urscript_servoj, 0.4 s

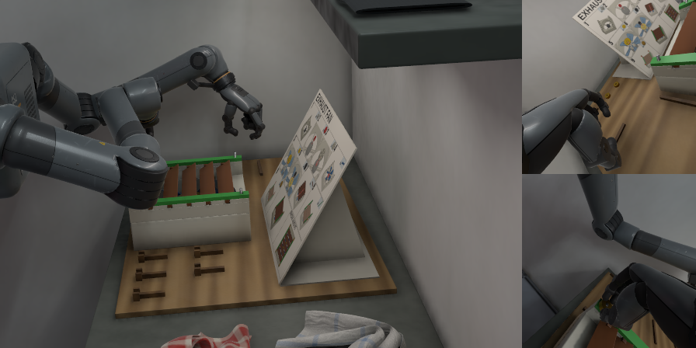R joints 65 18 -72 116 63 -55 5, 314 242 139, 1 13 -99, -19 97 13, 14, tips 15 30 123, 25 59 123, 6 63 124, -13 40 63. L joints 13 49 6 101 63 -80 -20, 568 413 112, -1 2 -100, -87 49 2, 23, tips 17 -19 107, 26 -74 109, 6 -44 75, -13 -41 67. Torso joints 629. Base. Camera 496 -1497 741, 5 93 -36, 100 -8 -5
servoj([1.1320, 0.3138, -1.2501, 2.0225, 1.0938, -0.9640, 0.0920]) # right
rq_move(218) # right
set_thumb([0.015, 0.030, 0.123]) # right
set_index([0.025, 0.059, 0.123]) # right
set_middle([0.006, 0.063, 0.124]) # right
set_ring([-0.013, 0.040, 0.063]) # right
servoj([0.2198, 0.8589, 0.1112, 1.7611, 1.1061, -1.3981, -0.3463]) # left
rq_move(194) # left
set_thumb([0.017, -0.019, 0.107]) # left
set_index([0.026, -0.074, 0.109]) # left
set_middle([0.006, -0.044, 0.075]) # left
set_ring([-0.013, -0.041, 0.067]) # left
set_torso([0.629])
set_base([0.000, 0.000, 0.0000])

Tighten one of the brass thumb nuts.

servoj([1.0221, 0.2504, -1.3292, 2.0913, 0.5603, -1.1552, 0.6850]) # right
rq_move(255) # right
set_thumb([0.018, 0.039, 0.121]) # right
set_index([0.025, 0.059, 0.124]) # right
set_middle([0.006, 0.060, 0.123]) # right
servoj([0.2257, 0.8592, 0.1080, 1.7534, 1.1067, -1.3984, -0.3481]) # left
rq_move(195) # left
set_ring([-0.013, -0.041, 0.066]) # left
set_torso([0.628])
set_base([0.000, 0.000, 0.0002])
